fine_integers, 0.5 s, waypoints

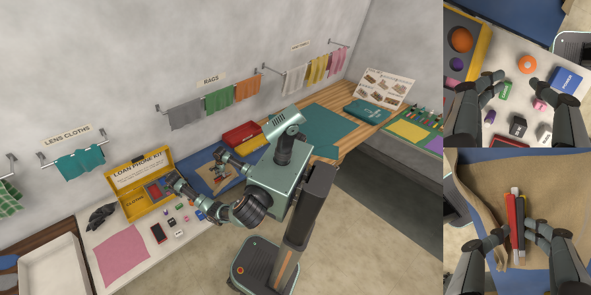R 496 -182 814, 1 0 -100, 92 -39 1, 21, tips 0 -19 146, 12 19 147, -12 19 146. L 571 112 866, -1 -22 -98, -100 2 0, 40, tips 0 29 146, 12 -28 147, -12 -28 147. Base. Camera -104 659 2072, 41 -60 -69, -84 -54 -3
49629,-18213,81438,26145,17364,111,2123,0,-1904,14565,1152,1925,14684,-1151,1933,14641,57066,11195,86649,20858,-21167,2286,4036,0,2910,14551,1151,-2826,14691,-1152,-2846,14715,0,0,0

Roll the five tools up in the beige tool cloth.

49692,-18272,81102,26144,17363,117,634,0,-900,14165,1152,1034,14396,-1151,1064,14363,57067,11192,86642,20857,-21165,2285,4019,0,2926,14517,1152,-2836,14684,-1151,-2835,14721,-3,3,4
